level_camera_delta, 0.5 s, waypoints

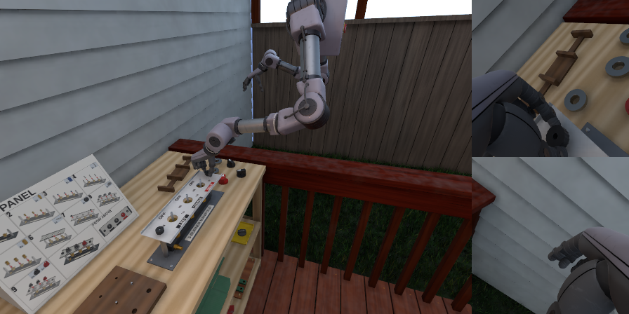R 94 400 1588, 0 100 0, -93 0 36, 96, tips 15 -12 123, 26 105 124, 5 106 125, -16 106 122, -40 102 103. L -147 556 865, 0 100 -1, 78 -1 -63, 11, tips 15 -28 124, 22 -62 125, 5 -45 63, -12 -43 55, -28 -40 51. Base. Camera 686, -2 49 87, 100 4 0

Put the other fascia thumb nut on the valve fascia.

R500500500t500500500 L501500505501626499489t502488497i499512496r500500500l500501501 B500500500
